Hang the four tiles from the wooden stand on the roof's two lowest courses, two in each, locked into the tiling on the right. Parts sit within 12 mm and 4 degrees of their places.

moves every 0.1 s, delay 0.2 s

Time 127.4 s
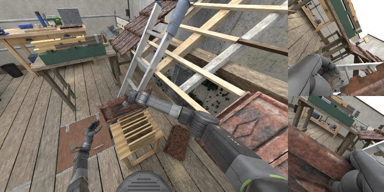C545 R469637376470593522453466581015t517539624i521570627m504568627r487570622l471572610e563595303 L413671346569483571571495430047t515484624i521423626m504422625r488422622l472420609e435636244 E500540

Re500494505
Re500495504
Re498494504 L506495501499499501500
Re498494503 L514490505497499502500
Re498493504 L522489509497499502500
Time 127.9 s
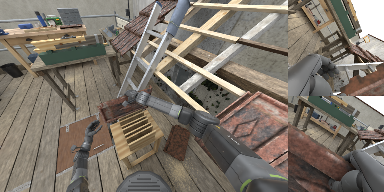C545 R469637376470593522453466581015t517539624i521570627m504568627r487570622l471572610e563595303 L413671346569483571571495430047t515484624i521423626m504422625r488422622l472420609e435636244 E500540

Re498493504 L524492510498499501500
Re498493504 L525497511
Re498493504 L524498512e509499507
Re498493504 L525499512e505499507
Re498493504 L525498512e504499506
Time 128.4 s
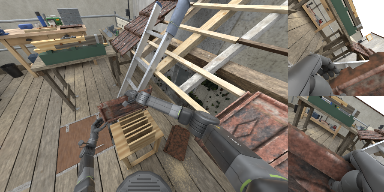C545 R469637376470593522453466581015t517539624i521570627m504568627r487570622l471572610e562595303 L424669352568487572572494431047t515484624i521423626m504422625r488422622l472420609e442637242 E500540

Re498493504 L520498509e503499506
Re498493504
Re498493504 L503498499
Re498493504
Re498493504
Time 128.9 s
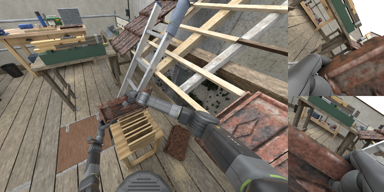C545 R469637376470593522453466581015t517539624i521570627m504568627r487570622l471572610e562595303 L432669357568487572572494431047t515484624i521422626m504422625r488422622l472420609e445636244 E500540

Re498493504
Re498493504
Re498493504 L501497498
Re498493504 L500496497
Re498493504
Re498493504
Re498493504 Ll501500500
Re498493504
Re498493504
Re498493504 L501498499
Re498493504 Lt501492500i500506500m500507500r500508500l500499500
Re498493504 Lt501486501i501506501m500506502r499508500l500505500
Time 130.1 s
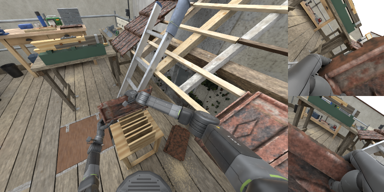C545 R469637376470593522453466581015t517539624i521570627m504568627r487570622l471572610e562595303 L432669356568487572572494431047t515484624i521422626m504422625r488422622l473419609e445636244 E500540

Re498493504 Lt502479498i501506501m500506502r499508500l499512500
Re498493504 Lt502478497i501506501m500507501r500507500l500512500
Re498493504 Lt503476494i501506501m500509499
Re498493504 Lt502476491i501506500m500509498l501505500
Re498494504 Lt501476491i500506500r500504499l501507500
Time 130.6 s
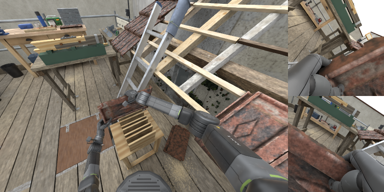C545 R469637376470593522453466581015t517539624i521570627m504568627r487570622l471572610e563595303 L432669356568487572572494431019t518465624i522429627m504432627r487433622l472430609e445636244 E500540

Rr500499500e498494504 Lt499476491i499507500m500510497r500505499l501508500
Rr500498500e498494504 Lt498475491r500506498l502509499
Re498494504 Lt498475490r501507498l502510498
Rr501497499e498494504
Re499494504
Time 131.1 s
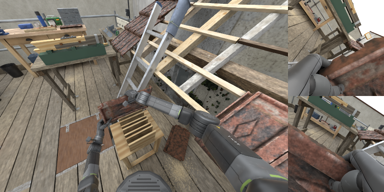C545 R469637376470593522453466581015t517539624i521570627m504568627r487570622l471572610e563595303 L432669356569487572571494430017t517465625i522429628m503436627r487435622l472432610e444636244 E500540

Re499494504
Re497495503
R501481497e499493505 L502492498
R501471497e500488506 L502483498e499502487
R501460498e501483508 L502473499e496502482
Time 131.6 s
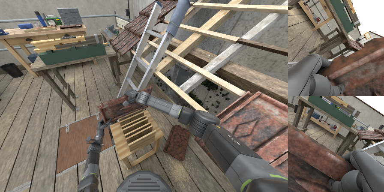C545 R470637376470593522453466581015t517539624i521570627m504568627r488569622l471572610e563594303 L432669356569487571571495430016t517465625i522430628m503436626r488435622l472433609e444636244 E500540

R500454497e502480509 L502468499500498500500e496501483
R501454496500501498500e502479510 L502467498499499499500e495501483
R503455495498502497500e502477510 L504468495498501497500e490501479
R505454491495503496500e502474511 L508467490496503494500e479499473
R508456487492505495500e501471511 L512469483493506491500
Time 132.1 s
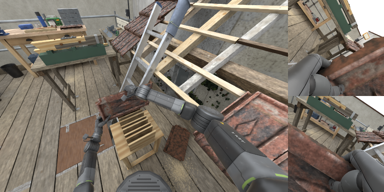C545 R470624376472594521453467582015t517539624i521570627m504568627r488569621l471572610e564589306 L433656356570487571570493429016t518465625i522431628m503437626r488436621l472434609e441637236 E500540

R508458484490507494500e498471510 L513470479492509488500
R508460485488508493500e494471509 L511471480492510487500e450487478
R506461488488509494500e490472508 L507472485493512486500r500497500l501496500e449483489
R504462491490511495500e487474507 L503473492494513487500i500504500r499496500l502495500e451482502
R503464493492513496500e486476506 L498474498495515487500i500505500m501509497r499496500l502494500e455481511
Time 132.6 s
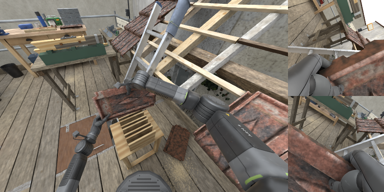C545 R473609370483598507459486590015t517539624i521570627m504568627r488569621l471572610e564578311 L438642348576482562557473422015t516465625i522433628m503437626r488436621l472435609e422634222 E500540

R503465495492515497500e485476505 L496476503496515488500t502477490i499506499m501512496r499499500e462482518
R504466496492516498500e484477504 L494477506496515488500t504477491r500503500l500501500e469484523
R504468496492517498500e484479503 L494478507496515488500m501513495r501506500l499504500e475485525
R505471496491518499500e485481501 L494479507495515488500
R505473496491518500500e484482501 L494480508495515489500r501504499l499504500
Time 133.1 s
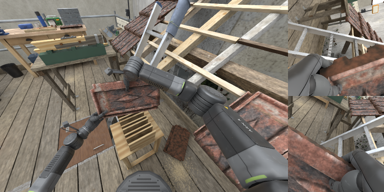C545 R474598366488599496480501598015t517540623i521571627m504569627r488570622l471573610e558568313 L436630348585469543527456414013t514462624i522433628m503434627r487432622l474429609e400624227 E500540

R506475496491519500500e485484500 L495482508494514489500i500506499r501506498l499506500
R506477496491519500500e485485500 L495483509492513489500t502478491r501508497l499507500
R507479495491519501500e488484500 L497484510491513488500r501510497l500508499e495492527
R507480495491519501500e491481499 L498485511491512489500i499506499r501511497l501509499
R508481495492520502500e494479499 L500486511491511489500t500478491l502509498
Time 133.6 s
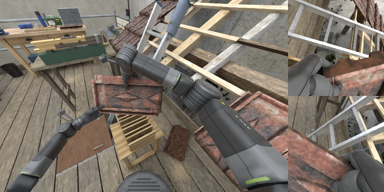C545 R475591363486598486510516598015t517540623i521571627m504569627r488570622l471573610e551562313 L433621352587458527498444417013t516462624i522434628m503434627r488433622l472432610e391616239 E500540

R508483496492520502500e495478499 L500485511490511489500
R508485496492520503500e498479500 L501485512489510490500e504495527
R509485496492520504500r499498500e500481500 L503486512487509490500e506496526
R511486496492520504500r499496500e502486500 L505486512487508491500e505494525
R512487496491520505500r499494499e501492499 L507486512487508491500
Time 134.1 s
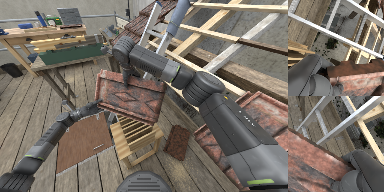C545 R477588360476595479538529588015t516540623i521571627m504570628r488571622l471574610e549555314 L432616359584449519475432431014t516464624i521435628m503435626r488434621l474433609e389612252 E500540

R512489497491519506500r500491498e504495499 L508485511486506492500
R513489497491519508500r501488497e511494499 L509485511485505493500
R514489497492519509500e514495500 L511485511486504494500
R515489496492518510500e517497500 L513484511486503494500
R515490497492518511500e520498499 L515484511485502495500
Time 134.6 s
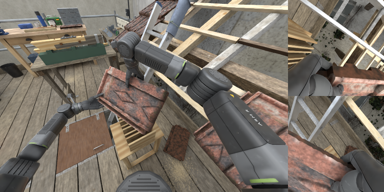C545 R480586357460588476557545569016t515540623i521572627m504571628r486572622l471575610e552552314 L434611366581446523461422451014t516465624i521436628m503435626r488434621l475432609e390608262 E500540

R516490497492518511500e523498498 L516484511485501496500
R516491496492518512500e524503498 L518484510485500498500
R516492496492518512500r501497499e525509497 L520484511485499499500
R516492496493519513500r502494498e524512497 L521483511486498499500
R517493496494518512500r502490498e524512496 L523484511486497500500
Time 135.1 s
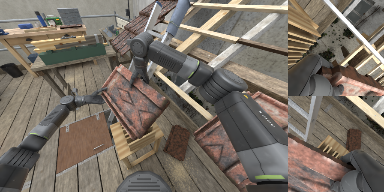C545 R485585355440577480564561547018t515540623i521573627m504572628r487573622l472576610e563552313 L440606373580451534459413472014t516465624i521436628m503435626r488434621l475432609e389602269 E500540

R513493497495514510500r502488497e519510496 L519485508489498500500i500504499r499501500l497501500
R508493499496509507500e509505498 L512489503493498499500i500504499m501511496r499501501l497500501
Rr501488497e501502500 Li500505499
Rr500488497e500500500 Li500506499r500504500l497503501
Lr500505499l498507501
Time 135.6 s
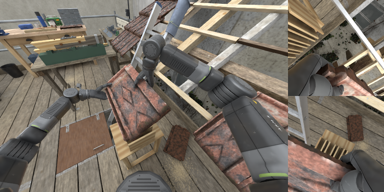C545 R489584354428568489563571531018t514540623i521573627m504573628r488574622l472577610e572557312 L446603378581459542462409484014t516465625i521436628m503436626r487433622l475429609e387597274 E500540

Lt500481493i500505499m501509497r501504498l498504500
Lt500493498i500501500m500503499r500501500l500501500
Lt500501500i500499500m500499500r500499500l500498500
Li500498500m500498500r500498500l500498500
Lt500501500i500497500m500498500r500497500l499498500
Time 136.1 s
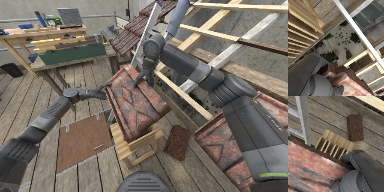C545 R489584354428568488563571531018t514540623i521573627m504573628r487574622l472577610e573557312 L446603378581459542462409484016t516467625i521436628m503435626r487433623l475428609e388597274 E500540

L505495498i500497500m500498500r500497500l499498500
Lt499504500i499495499m500495500r500495500l498495500
Lt498509499i500491498m501494499r500496499l498492500
Lt498509499i500496498m501497499r500499499l497493500
Lt499504499i500500498m501501499r500502499l497496500
